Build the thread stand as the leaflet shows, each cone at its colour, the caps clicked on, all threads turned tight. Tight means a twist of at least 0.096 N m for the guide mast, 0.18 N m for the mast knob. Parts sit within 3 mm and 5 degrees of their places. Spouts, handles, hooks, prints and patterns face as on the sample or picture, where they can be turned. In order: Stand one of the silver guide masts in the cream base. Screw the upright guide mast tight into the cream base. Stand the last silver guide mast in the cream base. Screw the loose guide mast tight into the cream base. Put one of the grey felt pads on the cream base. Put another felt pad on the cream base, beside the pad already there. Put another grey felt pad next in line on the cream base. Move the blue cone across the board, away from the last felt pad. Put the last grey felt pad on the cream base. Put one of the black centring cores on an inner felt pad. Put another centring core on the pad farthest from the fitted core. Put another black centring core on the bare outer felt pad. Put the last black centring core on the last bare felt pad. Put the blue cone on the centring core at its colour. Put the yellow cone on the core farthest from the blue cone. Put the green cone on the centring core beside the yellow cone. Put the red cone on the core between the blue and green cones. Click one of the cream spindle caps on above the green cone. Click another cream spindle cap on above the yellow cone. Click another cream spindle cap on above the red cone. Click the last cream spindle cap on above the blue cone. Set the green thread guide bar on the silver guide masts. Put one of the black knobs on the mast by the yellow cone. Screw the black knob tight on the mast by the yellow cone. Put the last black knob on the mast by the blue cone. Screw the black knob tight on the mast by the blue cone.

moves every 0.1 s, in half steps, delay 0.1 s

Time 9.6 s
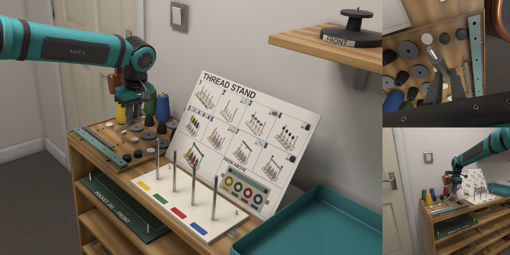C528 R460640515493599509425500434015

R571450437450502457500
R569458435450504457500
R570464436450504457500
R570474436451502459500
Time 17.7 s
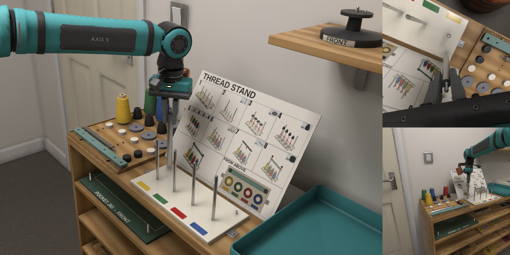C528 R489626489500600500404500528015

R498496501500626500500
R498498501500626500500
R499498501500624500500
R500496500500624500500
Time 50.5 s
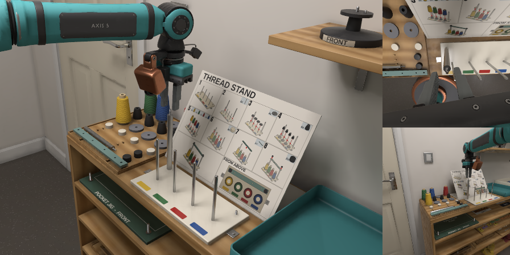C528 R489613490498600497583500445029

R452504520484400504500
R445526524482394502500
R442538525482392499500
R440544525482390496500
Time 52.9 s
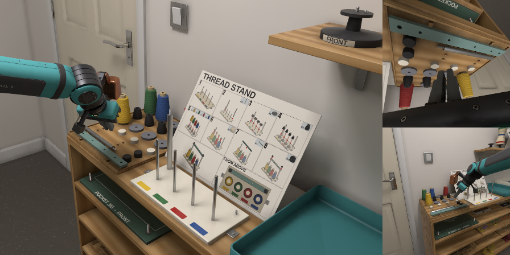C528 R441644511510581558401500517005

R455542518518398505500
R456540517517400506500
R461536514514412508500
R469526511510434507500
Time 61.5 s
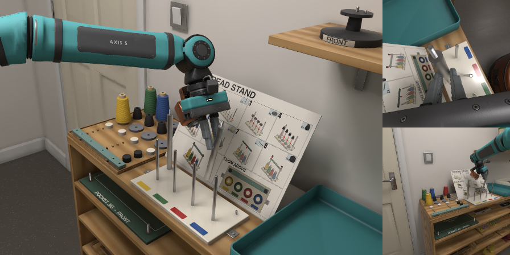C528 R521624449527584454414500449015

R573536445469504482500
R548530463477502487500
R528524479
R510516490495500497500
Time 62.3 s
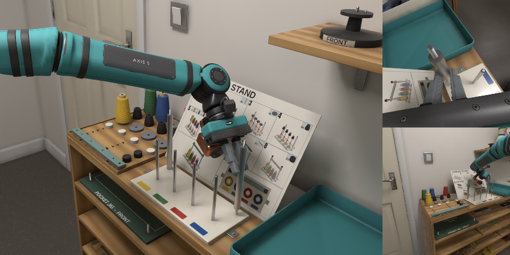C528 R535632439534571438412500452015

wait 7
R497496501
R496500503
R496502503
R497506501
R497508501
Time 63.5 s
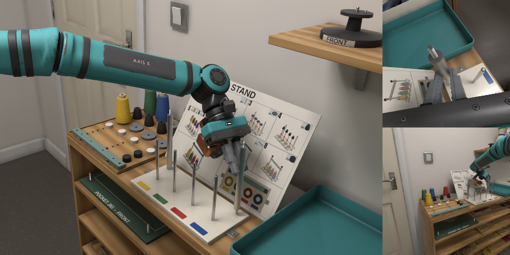C528 R534633439534571438412500452015

R498510499
R497510501
R498508499
R497508501
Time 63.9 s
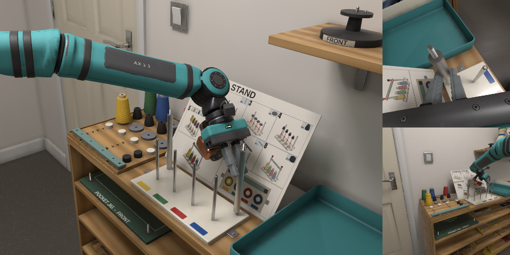C528 R535635440534571438412500452015

R498508499
R498506499
R497496501
hold
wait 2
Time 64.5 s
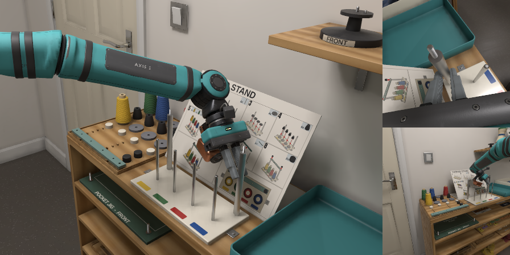C528 R535636440534570438412500452015

hold
hold
R497496501502500501511
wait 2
R496498498
R496498498500498500500
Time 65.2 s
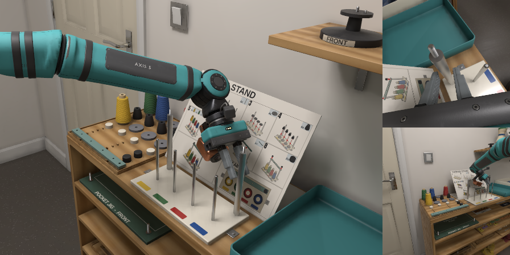C528 R535636440534571438412500452026

R496494498504492502500
R498490499511486506500
R498486499520474514500
R499484497527462521500
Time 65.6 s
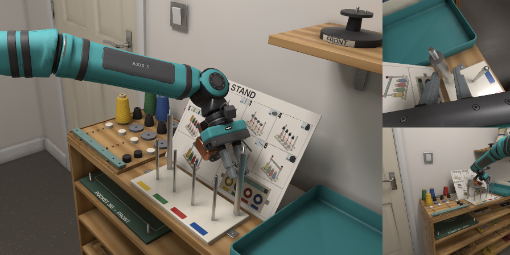C528 R535636440535574443415500447026

R498482499533452526500
R497478498536446532500
R497480500535444536500
R499484499531442540500
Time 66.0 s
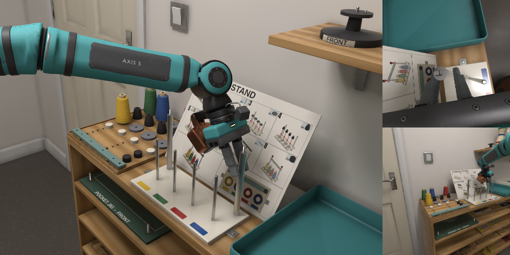C528 R534633439534589468433499425026

R500488500527440542500
R499490498523442545500
R497490499519446542500
R497492499514454537500
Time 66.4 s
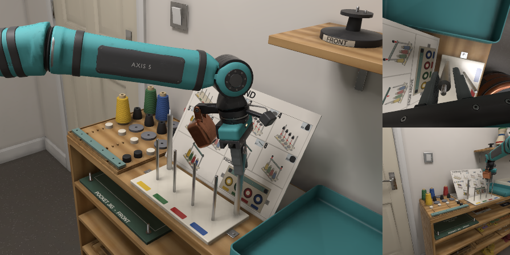C528 R535631439516598493464499407026

R496494499510466528500
R498496499505478519500
hold
hold
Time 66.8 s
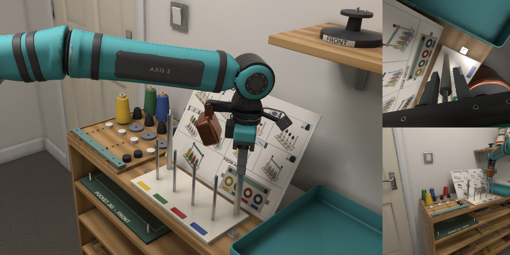C528 R535631439501600500483500401026

hold
R496498501500500500482
hold
hold
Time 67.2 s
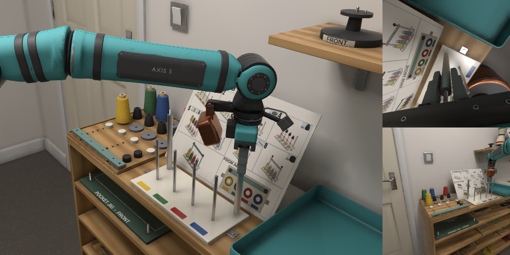C528 R535631439500600500484500401015

hold
hold
R498498498500530500500
R498498498500572500500
R498498498500606500500
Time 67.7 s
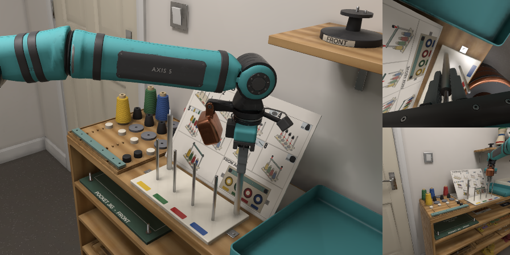C528 R535631439500600500475500403015

R497498499498620501500
R497498499498624501500
R496498498500626500500
R496498499500626500500
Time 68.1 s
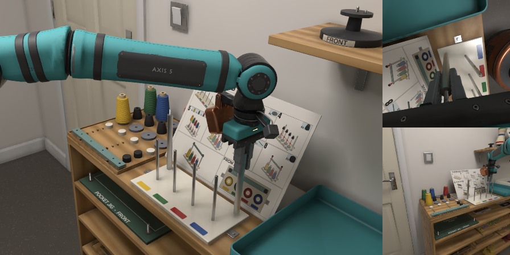C528 R535631439500600500417500444015

R496498498500624500500
R496498499499624502500
R496498498500624500500
R496498498498626500500
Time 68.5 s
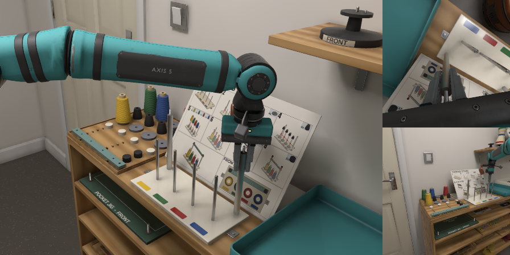C528 R535631439500600500401500516015

R496498499498626501500
R497498499498626501500
R496498498498624501500
R496498499499624501500
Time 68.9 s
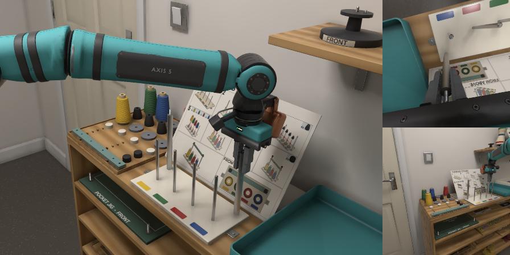C528 R535631439500600500440500580015

R497498498499624502500
R496498499499626502500
R496498499500626502500
R496498498500626502500
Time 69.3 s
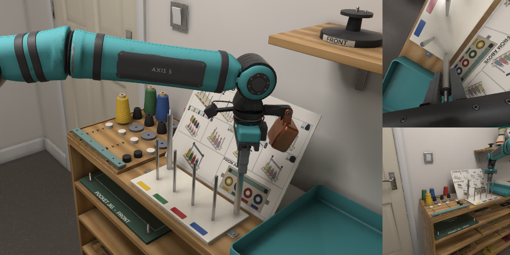C528 R535631439500600500511500599015

R496498499500624502500
R496498500499624503500
R497498499498624501500
R497498500499626501500
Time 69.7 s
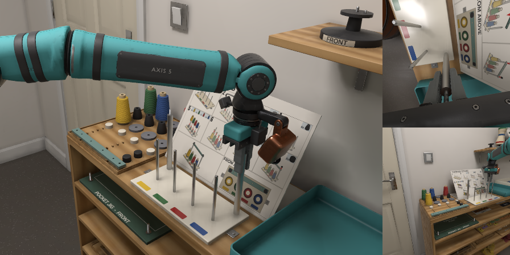C528 R535631439500600500576500565015

R496498499500626500500
R496498498500626500500
R496498499500624502500
R496498498500624502500
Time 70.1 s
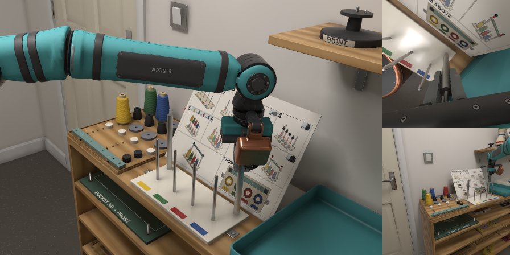C528 R535631439500600500600500494015

R498498498500624502500
R497498499500626500500
R497498499500624500500
R497498500500596500500
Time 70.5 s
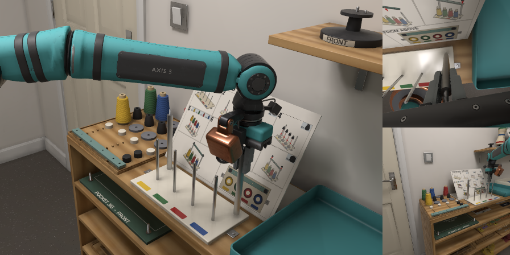C528 R535631439500600500568500427015

R497498500500554500500
hold
hold
hold
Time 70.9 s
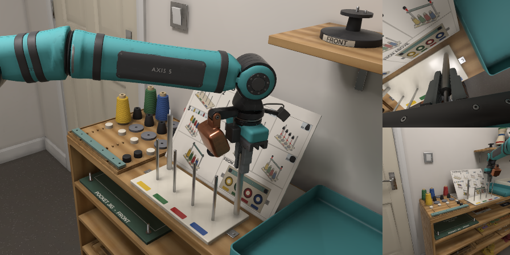C528 R535631439500600500541500409015

R496498498500500500510
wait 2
R498496499
R498496499500498500500
R498496499500468500500
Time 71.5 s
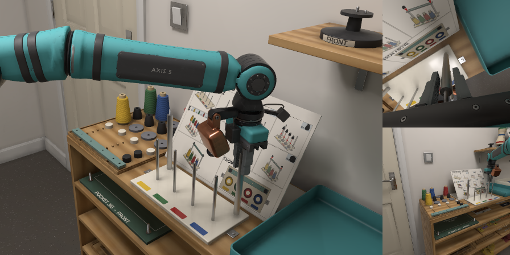C528 R535631439500600500541500409025

R498496499500426500500
R498496499500392500500
R497496501500376500500
R497498500500372500500
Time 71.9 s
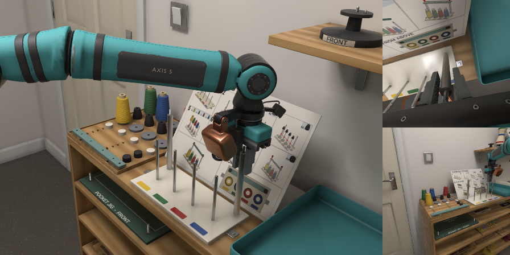C528 R535631439500600500570500428025

R496498501500370500500
R497498499500370500500
R496496499502370500500
R498496498502370500500
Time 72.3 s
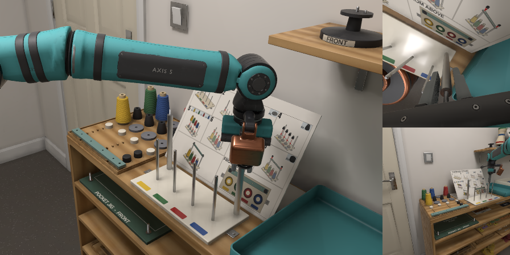C528 R535631439499600500600501498025

R496496499500372500500
R498496499501372498500
R497496501501372498500
R497496497501370499500
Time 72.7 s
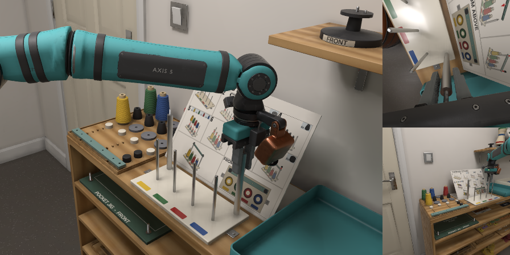C528 R535631439499600500572501569025

R497498500500370500500
R497498499500370500500
R498498500500372500500
R498496498502372500500
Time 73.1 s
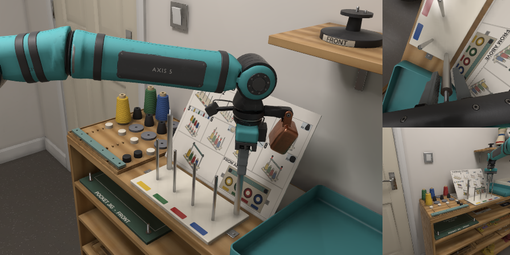C528 R535631439499600500502500600025

R496496499502372500500
R496496499502370501500
R497498501500370500500
R499498499501370499500
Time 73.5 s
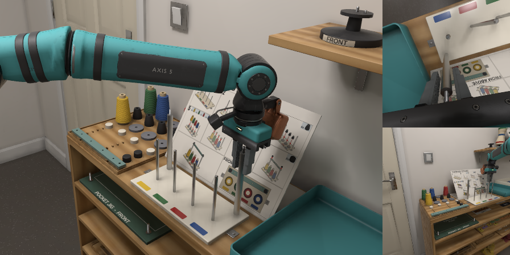C528 R535631439499600500431500572025

R497498500502372499500
R497496499502372499500
R498496498500372500500
R498496500500370500500
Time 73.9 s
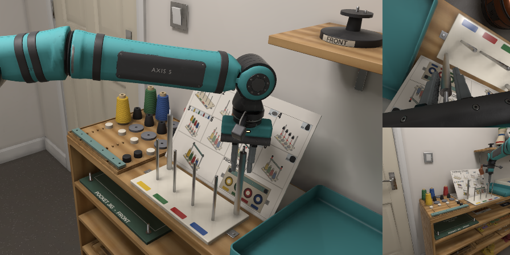C528 R535631439500600500400500502025

R498496500500372500500
R498496499500402500500
R498498499500444500500
hold
